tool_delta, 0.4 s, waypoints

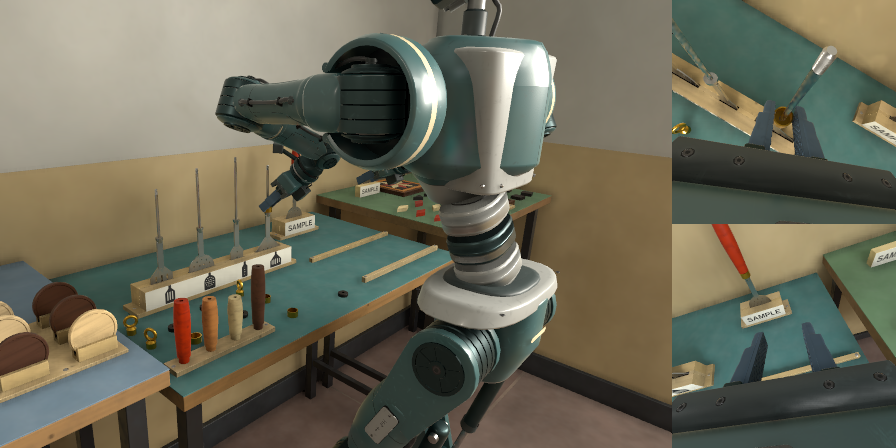R 102 294 1394, -60 50 63, 72 0 69, 42. L -156 333 1211, -66 70 26, 37 0 93, 22. Base. Camera 502, 1 30 95, 100 -4 0

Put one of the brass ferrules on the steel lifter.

R500500500 L499500500500500500520 B500500500
